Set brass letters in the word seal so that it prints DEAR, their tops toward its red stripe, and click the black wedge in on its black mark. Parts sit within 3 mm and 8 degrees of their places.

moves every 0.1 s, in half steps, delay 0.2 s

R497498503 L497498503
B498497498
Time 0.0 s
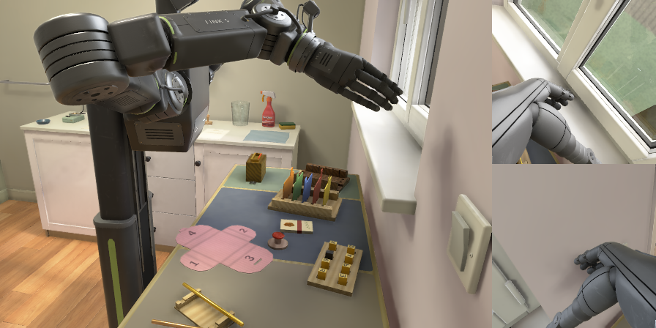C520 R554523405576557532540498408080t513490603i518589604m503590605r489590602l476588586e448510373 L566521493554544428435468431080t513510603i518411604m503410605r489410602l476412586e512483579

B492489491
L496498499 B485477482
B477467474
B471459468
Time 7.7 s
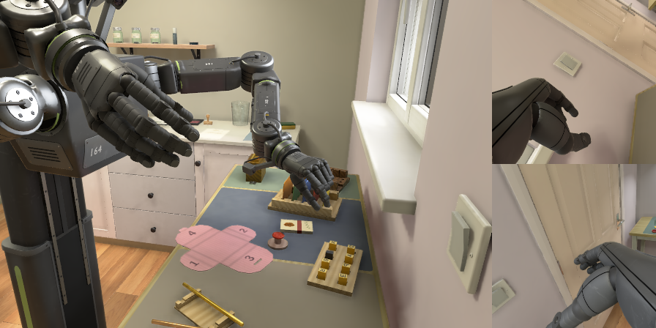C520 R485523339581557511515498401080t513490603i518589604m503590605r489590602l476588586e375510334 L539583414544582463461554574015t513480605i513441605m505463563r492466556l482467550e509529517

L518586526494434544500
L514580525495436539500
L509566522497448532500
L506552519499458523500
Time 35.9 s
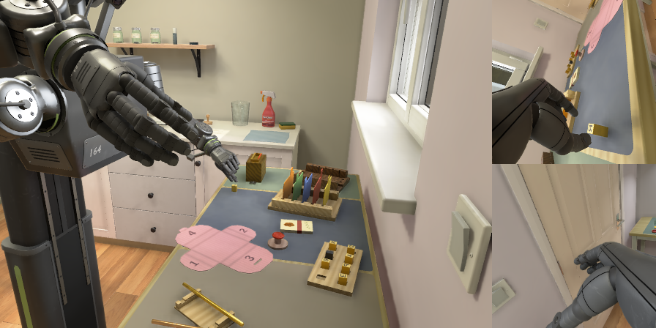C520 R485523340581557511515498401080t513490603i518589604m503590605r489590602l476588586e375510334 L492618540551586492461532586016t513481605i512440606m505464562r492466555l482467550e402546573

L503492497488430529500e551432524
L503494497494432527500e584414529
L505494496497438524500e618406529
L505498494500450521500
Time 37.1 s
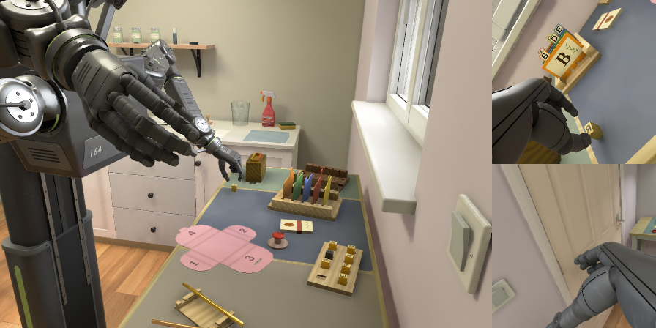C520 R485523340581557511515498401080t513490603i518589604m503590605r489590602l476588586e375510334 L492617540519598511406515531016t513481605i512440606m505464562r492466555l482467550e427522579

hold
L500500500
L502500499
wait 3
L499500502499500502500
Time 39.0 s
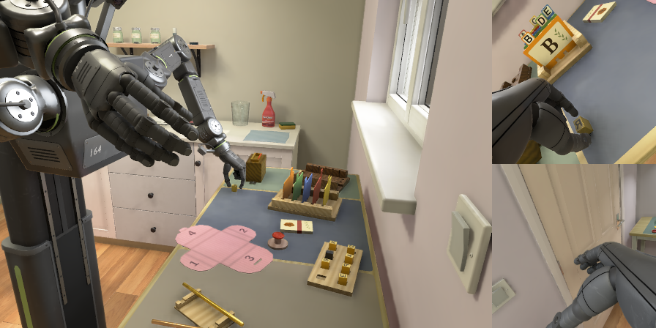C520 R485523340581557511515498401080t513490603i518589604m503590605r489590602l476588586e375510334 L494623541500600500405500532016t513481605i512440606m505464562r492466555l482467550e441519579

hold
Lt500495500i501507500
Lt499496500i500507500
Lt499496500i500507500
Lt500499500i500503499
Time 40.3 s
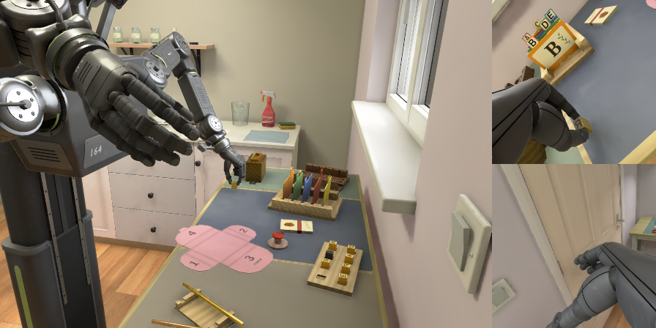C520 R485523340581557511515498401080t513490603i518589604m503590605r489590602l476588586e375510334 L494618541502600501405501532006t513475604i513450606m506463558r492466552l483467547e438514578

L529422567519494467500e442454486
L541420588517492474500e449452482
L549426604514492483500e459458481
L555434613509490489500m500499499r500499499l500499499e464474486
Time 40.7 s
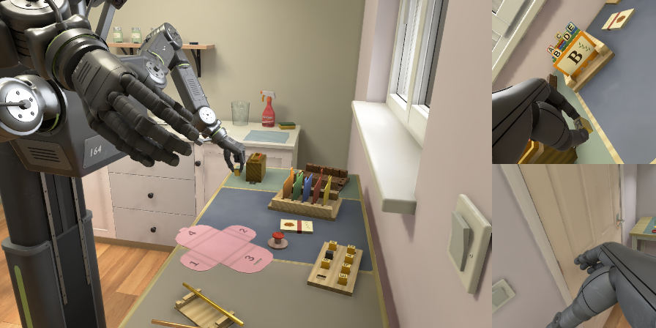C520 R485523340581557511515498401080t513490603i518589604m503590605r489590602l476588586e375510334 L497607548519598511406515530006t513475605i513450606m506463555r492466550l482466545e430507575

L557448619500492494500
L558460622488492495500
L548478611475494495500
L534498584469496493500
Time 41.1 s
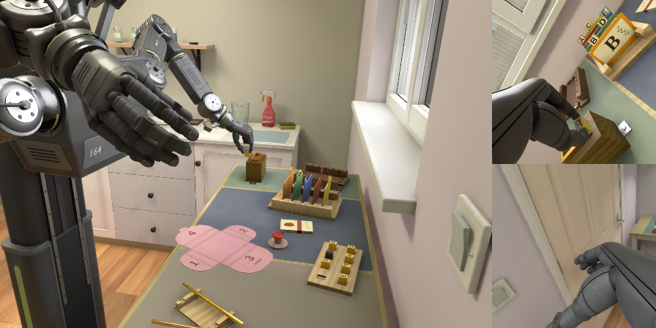C520 R485523339581557511515498401080t513490603i518589604m503590605r489590602l476588586e375510335 L505598564524596516406519527006t513475605i513450606m506462554r492465549l482465544e426504574

L518512551467500493500
L508514525471502494500
L504510507480502496500
hold
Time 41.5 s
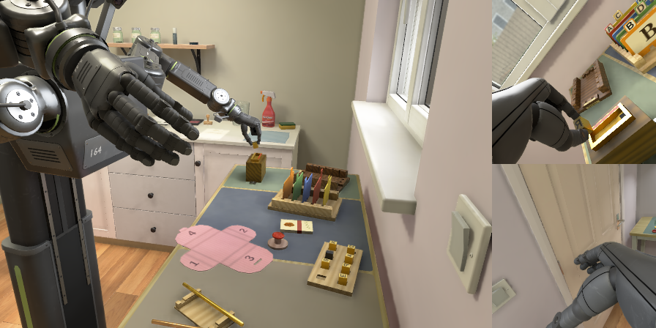C520 R485523340581557511516498401080t513490603i518589604m503590605r489590602l476588586e375510335 L512597579527596502406526522006t513475605i513450606m506462554r492465549l482465544e415522577

hold
hold
hold
hold
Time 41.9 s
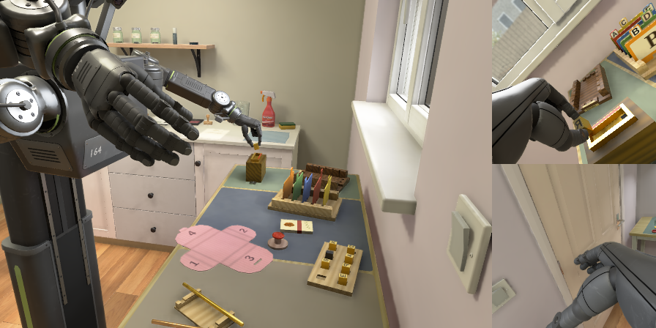C520 R485523340581557511515498401080t513490603i518589604m503590605r489590602l476588586e375510335 L512598579529596494407529520006t513475605i513450606m506462554r492465549l482465544e413531578

L500500500501500502500
L503502497502500508500
L507506496503500510500
L505508496503500510500
L503512497
L500512500
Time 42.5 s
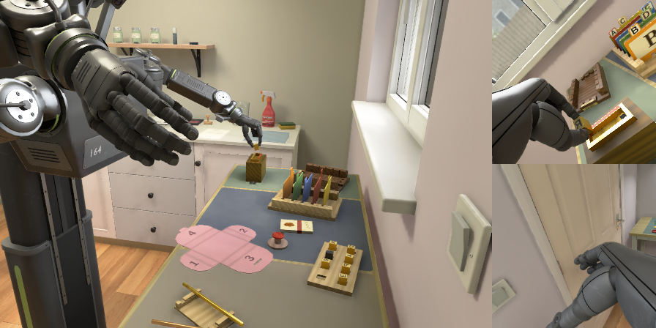C520 R485523340581557511515498401080t513490603i518589604m503590605r489590602l476588586e375510335 L513598579526596494406527520006t513475605i513450606m506462554r492465549l482465544e415529578

L500512500
L498512501
L498512499
L496510499501500504500e509496501
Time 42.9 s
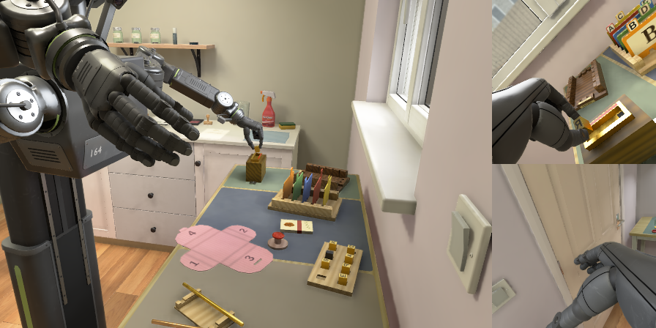C520 R485523340581557511515498401080t513490603i518589604m503590605r489590602l476588586e375510335 L513601579524597495405524520006t513475605i513450606m506462554r492465549l482465544e417528578

L498508501503500511500e528470502
L502506501505500522500e557442501
L507508502507500529500
L511510501507500531500
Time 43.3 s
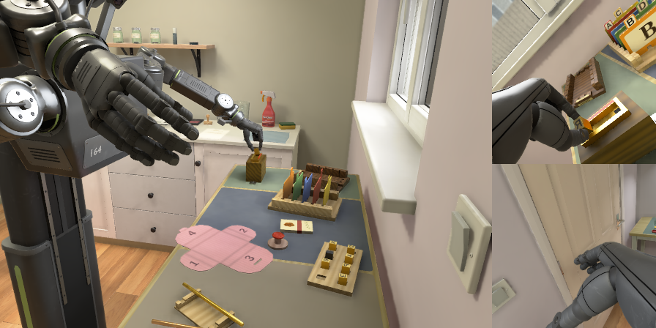C520 R485523340581557511515498401080t513490603i518589604m503590605r489590602l476588586e375510334 L513603579520598496404521521006t513475604i513450606m506462554r492465549l482465544e421525579

L509512503506500527500
L507510504504500520500
L504506505502500512500
L501502504502500506500
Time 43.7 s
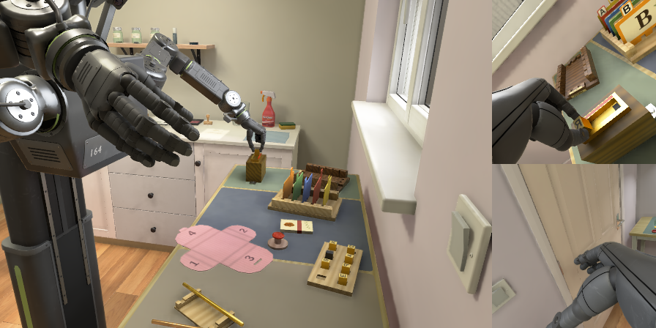C520 R486523340581557511515498401080t513490603i518589604m503590605r489590602l476588586e375510334 L514604580506600499402506521006t513475605i513450606m506462554r492465549l482465544e431517579

hold
hold
hold
hold
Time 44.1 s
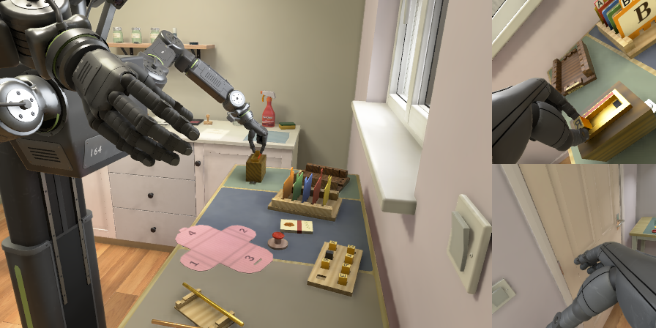C520 R485523340581557511515498401080t513490603i518589604m503590605r489590602l476588586e375510334 L514605580500600500402500521006t513475605i513450606m506462554r492465549l482465544e435516578

Lt500496499i501505499
Lt499500500i500500501
Lt500501500i500499500
Lt500502500i500499499
Lt500502500i499498499
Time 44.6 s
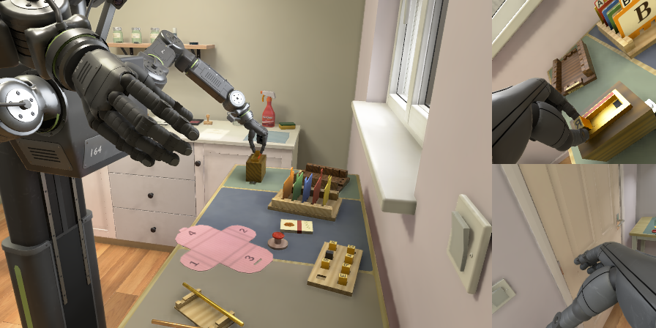C520 R485523340581557511515498401080t513490603i518589604m503590605r489590602l476588586e375510334 L514605580500600500402500521007t513475605i513449607m506462554r492465549l482465544e435516578

Lt500503500i499497500
Lt500506500i500492500m500500502r500500502l500501502
Lt500503500i500494500m500502504r500501504l500501503
L498500499m500502504r500501503
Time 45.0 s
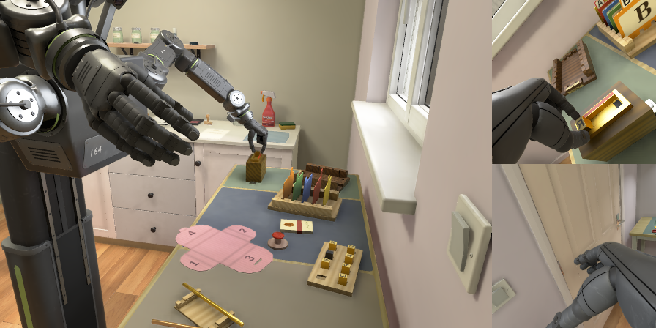C520 R485523340581557511515498401080t513490603i518589604m503590605r489590602l476588586e375510334 L515605580500600500402500521011t513478605i513446606m506462554r492465549l482465544e435516578

Lm500500505
Lm500499504r500500502l500500501
Lm500500502l500500501
Lm499500502l500500501e492508502
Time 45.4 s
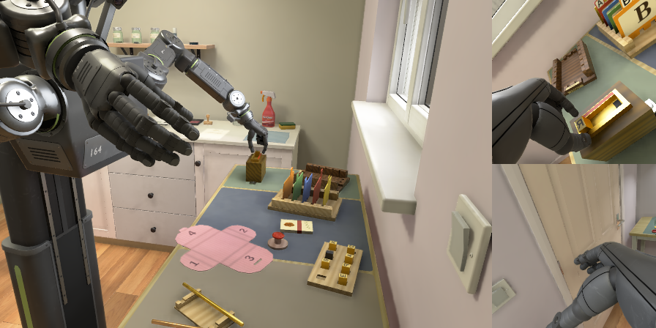C520 R485523340581557511515498401080t513490603i518589604m503590605r489590602l476588586e375510334 L514605580500600500402500521016t513481605i513440606m506464560r492466552l482466547e435516578

Lr500500502l501501503e485518505
Lm500500501e477532507
L498498501l500500501e471536507
Ll500500501e471542507
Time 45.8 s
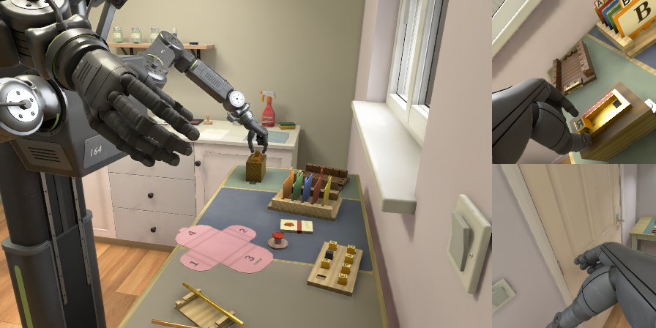C520 R485523340581557511515498401080t513490603i518589604m503590605r489590602l476588586e375510334 L514605580500600500402500521016t513481605i513440606m505464562r492466554l482467549e433518579

Le466550506
Le470552505
Le468558504
L498482499
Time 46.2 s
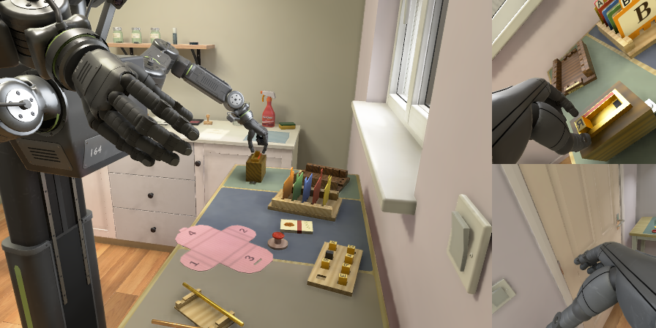C520 R485523340581557511516498401080t513490603i518589604m503590605r489590602l476588586e375510334 L514605580500600500402500521016t513481605i513440606m505464562r492466555l482467550e428525580

L498460499
L500446492507500489500
L500442481516502478500e460484493
L507442454520510471500e462480493
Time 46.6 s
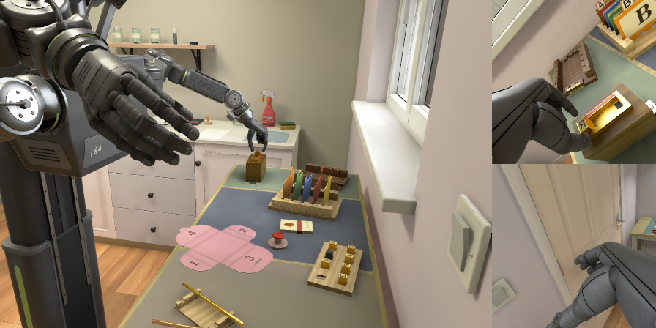C520 R485523340581557511515498401080t513490603i518589604m503590605r489590602l476588586e375510334 L514602580501600500402501521016t513481605i513440606m506464562r492466555l482467550e423529580

L516442422519520467500e473480494
L523452403512532469500
L526464400504540474500
L528474406500546479500
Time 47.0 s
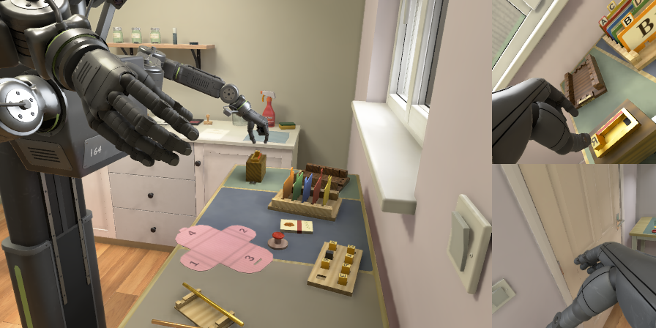C520 R485523340581557511515498401080t513490603i518589604m503590605r489590602l476588586e375510334 L516593575514599509404511526016t513481605i513440606m506464562r492466555l482467550e419526579

L526480413495548485500
L525484417492550488500
L526486419490550488500
L525488417488550489500
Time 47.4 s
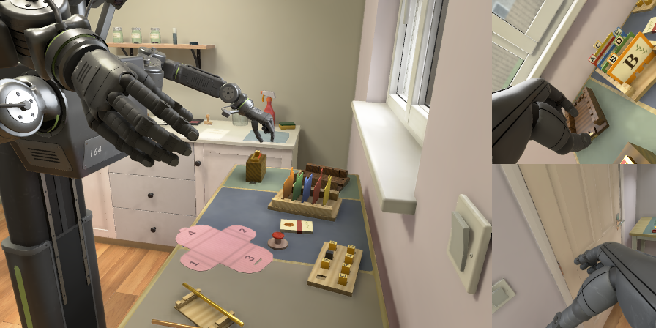C520 R485523340581557511515498401080t513490603i518589604m503590605r489590602l476588586e375510335 L522588558529596505416523550016t513481605i513440606m506464562r492466555l482467550e421530579

L528488414487550491500
L532490405483548493500
L536490393482546495500
L541492381479534498500
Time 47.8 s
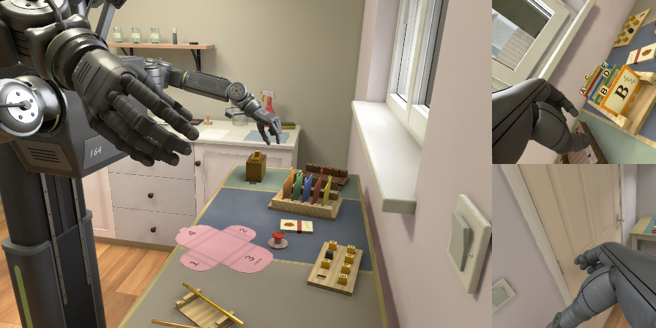C520 R485523340581557511515498401080t513490603i518589604m503590605r489590602l476588586e375510335 L526587546533594493432529567016t513481605i513440606m506464562r492466555l482467550e426537580

L545496373477520501500
L546500371478498503500
L543504374478480505500
L533506396485472505500
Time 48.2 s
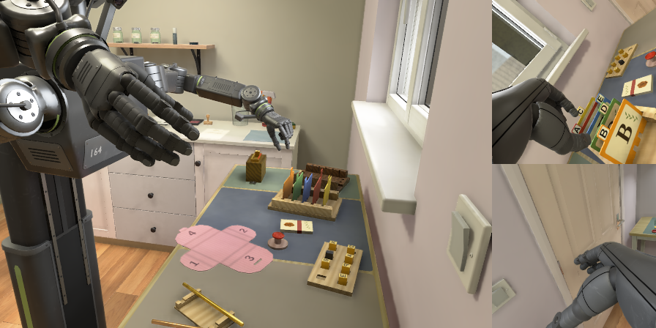C520 R485523340581557511515498401080t513490603i518589604m503590605r489590602l476588586e375510335 L533585527531592475448538576016t513481605i513440606m506464562r492466555l482467550e440541580

L522504420486474502500
L514500442490478501500
L508500451490480501500
L506500456492482500500
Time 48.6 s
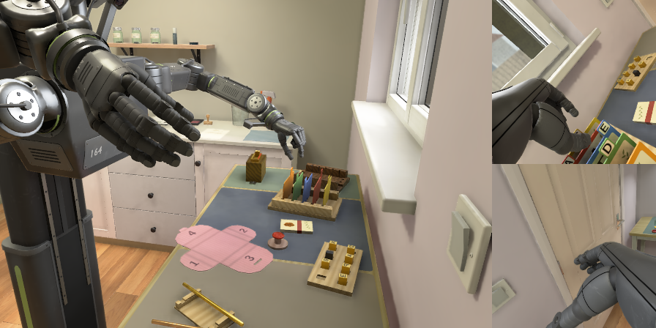C520 R486523339581557511515498401080t513490603i518589604m503590605r489590602l476588586e375511335 L540587509532590471437543565016t513481605i513440606m506464562r492466555l482467550e454536577

L510504451492476502500
L516506443494468502500
L523506430494460500500
L529504418494454500500
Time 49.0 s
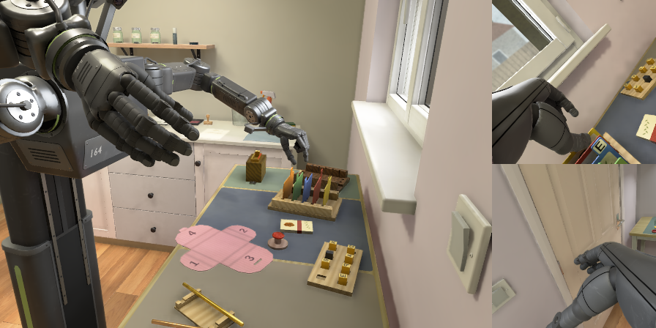C520 R485523340581557511515498401080t513490603i518589604m503590605r489590602l476588586e375511335 L541588501534590472429544556016t513481605i513440606m506464562r492466555l482467550e460537575

L531508403492452500500
L532516386494454502500e639492401
L532524373497460503500e644496377
L532530365502472506500e636496362
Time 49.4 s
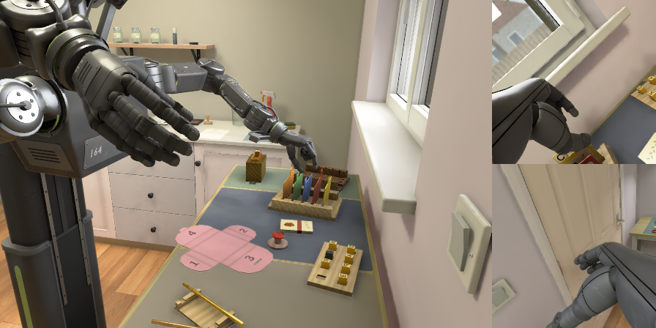C520 R485523340581557511515498401080t513490603i518589604m503590605r489590602l476588586e375510335 L546590490538590478419544538016t513481605i513440606m506464562r492466555l482467550e473536570

L531538363505486509500e614502361
L531542363507502510500e593506361
L532548365508512512500e574512367
L531554367508518512500e559514371
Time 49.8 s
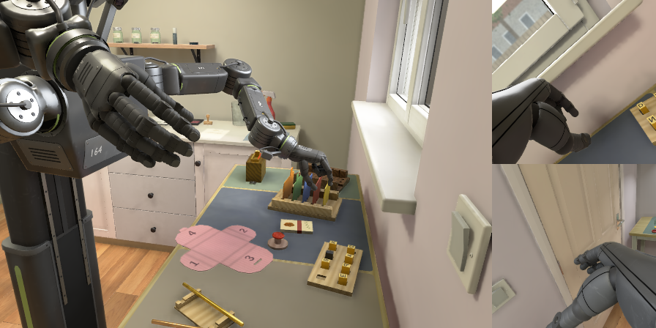C520 R486523339581557511515498401080t513490603i518589604m503590605r489590602l476588586e375510334 L552594470538591484412541523016t513481605i513440606m506464562r492466555l482467550e495535550

L532558373508520514500e547518373
L530564386508518514500e535522376
L526566406509514516500
L518560436507510517500
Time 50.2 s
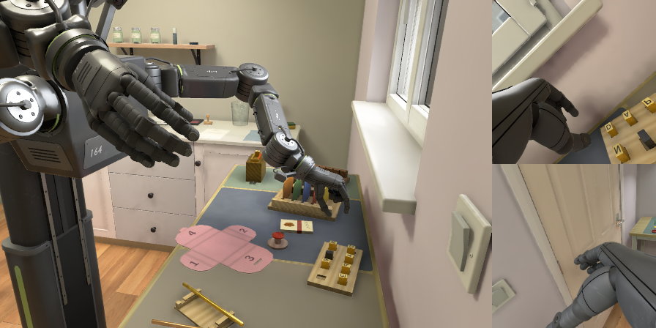C520 R485523339581557511515498401080t513490603i518589604m503590605r489590602l476588586e375511334 L558604446530595486412533533016t513481605i513440606m506464562r492466555l482467550e507538524

L510548464507506515500
L504530486
hold
hold
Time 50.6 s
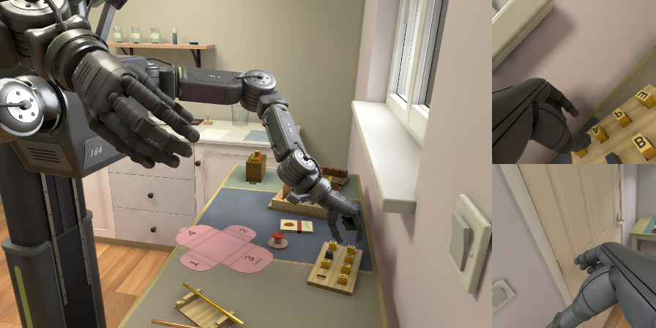C520 R486523339581557511515498401080t513490603i518589604m503590605r489590602l476588586e375511334 L561613435521597489411524539016t513481605i513440606m506464562r492466555l482467550e509541514

hold
hold
hold
hold
hold
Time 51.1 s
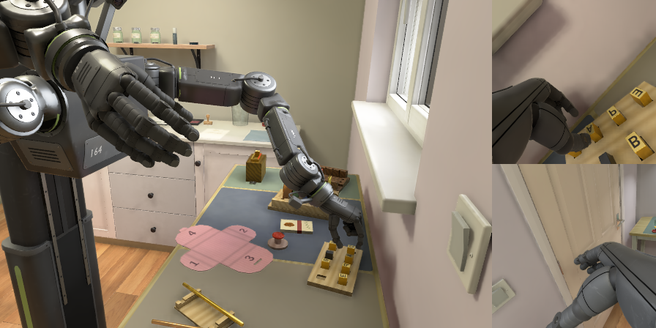C520 R485523339581557511515498401080t513490603i518589604m503590605r489590602l476588586e375511334 L561615435520598489411522540016t513481605i513440606m506464562r492466555l482467550e509541512

L499498504
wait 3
L502510499508504512500
L505522496513506523500
L506528494518506530500
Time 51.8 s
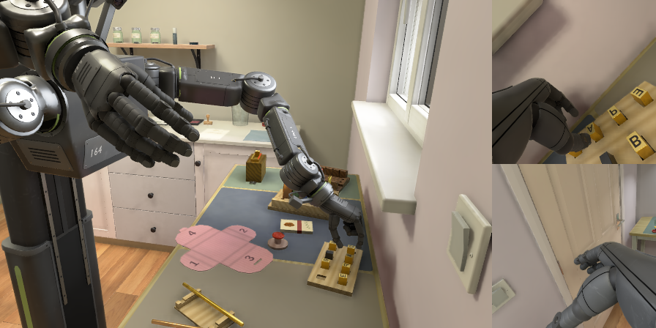C520 R485523339581557511515498401080t513490603i518589604m503590605r489590602l476588586e375511334 L562615435519598490411522540016t513481605i513440606m506464562r492466555l482467550e509541512

L504528493517504528500
L503520495513502521500
L499514498e499514482
Le498512494
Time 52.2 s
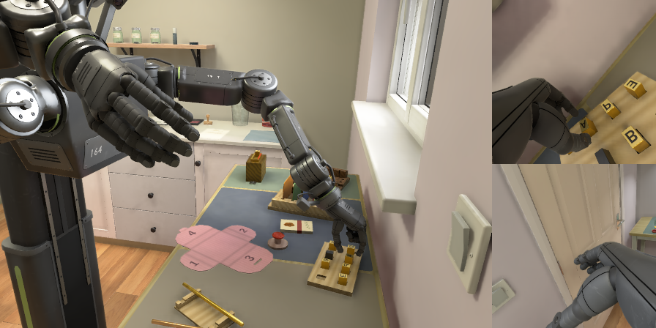C520 R485523339581557511515498401080t513490603i518589604m503590605r489590602l476588586e375511334 L562619435505600497410506543016t513481605i513440606m506464562r492466555l482467550e510539505

hold
L499500502
hold
hold
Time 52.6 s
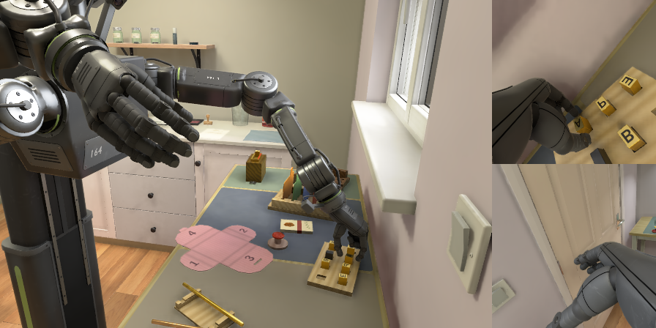C520 R485523339581557511515498401080t513490603i518589604m503590605r489590602l476588586e375511334 L562621434500600500410500544016t513481605i513440606m506464562r492466555l482467550e510540503

hold
Lt500494500i500508500
hold
Lt500494500i501508499
Lt500495500i501508499
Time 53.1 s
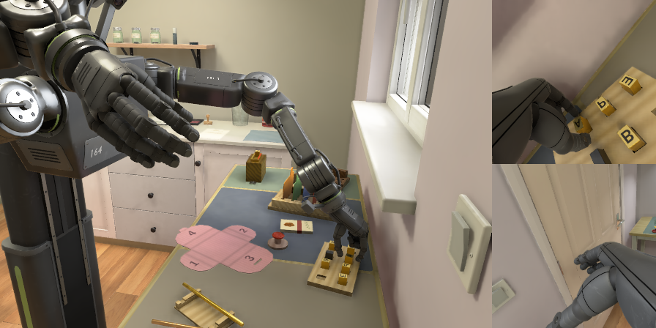C520 R485523339581557511515498401080t513490603i518589604m503590605r489590602l476588586e375511334 L562621434500600500410500544011t513478605i513444606m506464562r492466555l482467550e510541503

Lt500499499i500503499
Lt500495498i501506498l500500499
Lt500492497i501509497m500500497r500500497l500500498
hold
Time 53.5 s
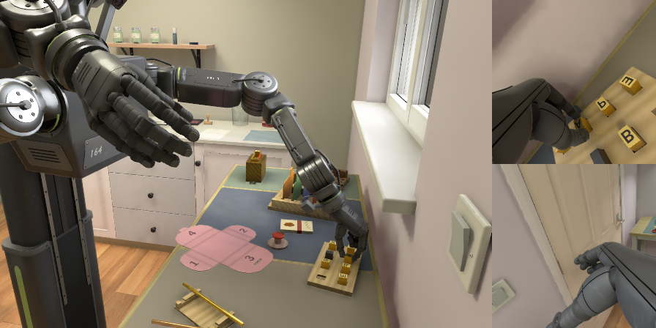C520 R485523339581557511515498401080t513490603i518589604m503590605r489590602l476588586e375511334 L562621434500600500410500544007t513476605i513449606m506464562r492466555l482467550e510541503

L499486502l501500498
L499466502m500500497r500500498l501500498
L497446509495508491500r500500498
L491434519488520474500m500500497r500500498l500500498
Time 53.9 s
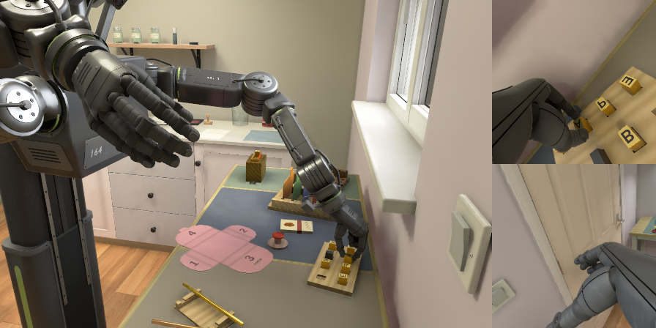C520 R486523339581557511515498401080t513490603i518589604m503590605r489590602l476588586e375511334 L562621434500600500410500544005t513475604i513449606m506464559r492466552l482467548e510540503

L485428540484538461500
L476424564485554458500t501492499m500500498r499499498l500500498
L472426588492566461500
L472430607500572466500e459442632
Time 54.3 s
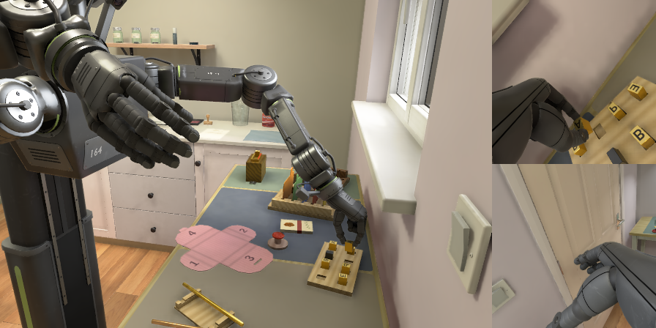C520 R485523339581557512516498401080t513490603i518589604m503590605r489590602l476588586e375511334 L562610437514599494417515554006t513475604i513450605m506463556r492466550l482467546e509536518

L475446604505568475500
L479462584506554486500
L485476561506538492500
L492482549507528496500
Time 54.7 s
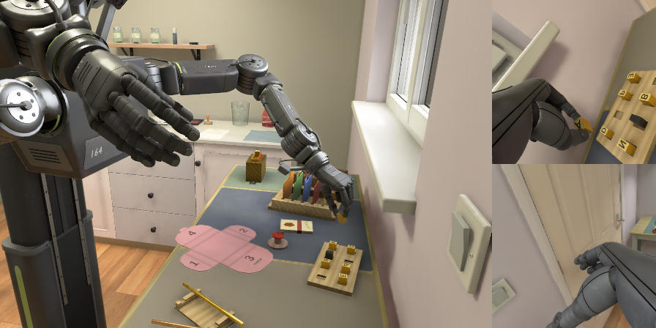C520 R485523340581557511516498401080t513490603i518589604m503590605r489590602l476588586e375511335 L558601451527595487443527578006t513475605i513450605m506463555r491465549l482467545e504529534

L492484542507524496500
L494482542505524496500
L491484540505524496500
L490482551509528495500
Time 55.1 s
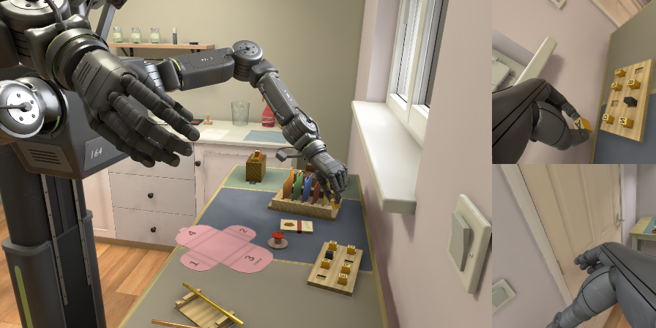C520 R486523339581557511515498401080t513490603i518589604m503590605r489590602l476588586e375511335 L557597459529595485461526588006t513475605i513450605m506463555r491465549l482467545e500521538

L484482565515534495500
L481482581519540494500
L474484600525546492500
L466480615528550489500
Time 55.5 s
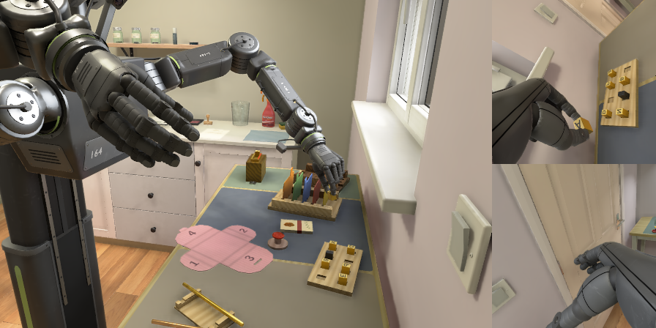C520 R485523339581557511516498401080t513490603i518589604m503590605r489590602l476588586e375511335 L555594466529594483475525594006t513475605i513450605m506463555r491465549l482467545e498516541

L454478625530554489500
L445480630531556486500e431538588
L439482629531554486500e422554588
L435486631531552486500e417568584
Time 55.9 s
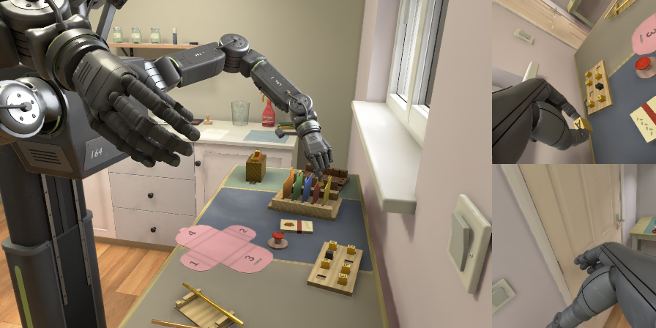C520 R486523340581557511516498401080t513490603i518589604m503590605r489590602l476588586e375511335 L549591486531595489506509599006t513475605i513450605m506463555r491465549l482467545e486519557

L433488631531550486500e412570575
L431490632529550487500e412566562
L431492632529550491500
L431492630530552495500
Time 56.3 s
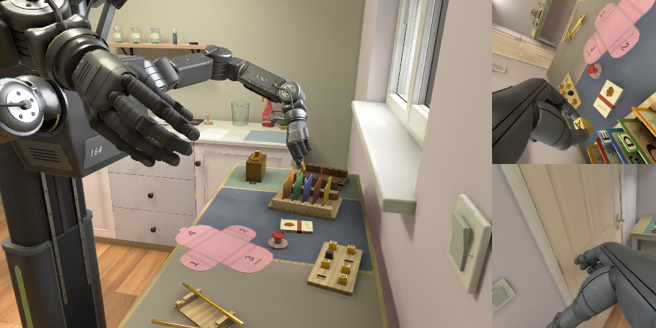C520 R485523340581557511516498401080t513490603i518589604m503590605r489590602l476588586e375511334 L539589506536593495535492593006t513475605i513450605m506463555r491465549l482467545e472530570

Re498498501 L440494612527546498500e441534526
L456496582521534500500e461518516
L471498555515524502500e480504510
Re498498501 L482498537511518501500e489490505
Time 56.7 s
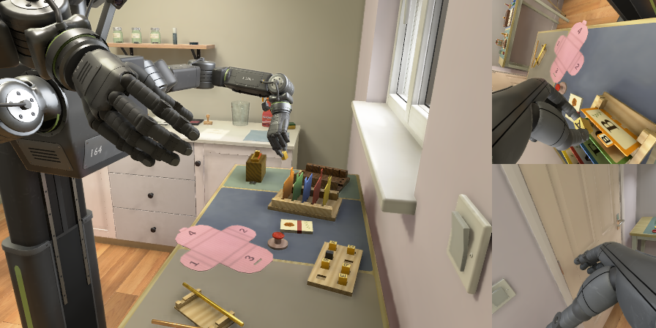C520 R485523340581557511516498401080t513490603i518589604m503590605r489590602l476588586e375511334 L530588524538592499555478580006t513475605i513450605m506463555r491465549l482467545e463536575

Re500500500 L485498532509516501500e493480504
Re500500500 L484498530507514502500e494474502
Re500500500 L486498529507514502500e496468501
Re500500500 L485498527507514502500e496466501
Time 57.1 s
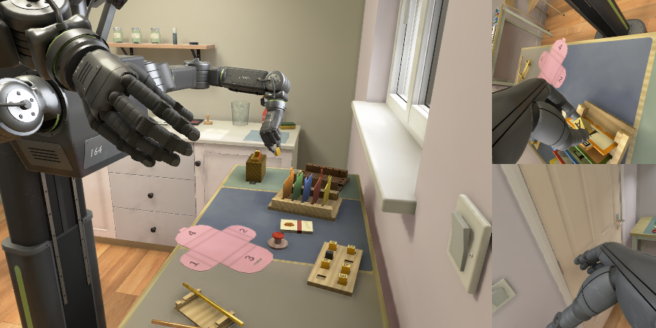C520 R486523340581557511516498401080t513490603i518589604m503590605r489590602l476588586e375510335 L525588533537593501565473571006t513475605i513450605m506463555r491465549l482467545e459535576

L485498527507514502500e496466499
Re502498501 L487500531509516503500e499458498
L484500543512520505500e502444493
L482502550516526505500e505436490
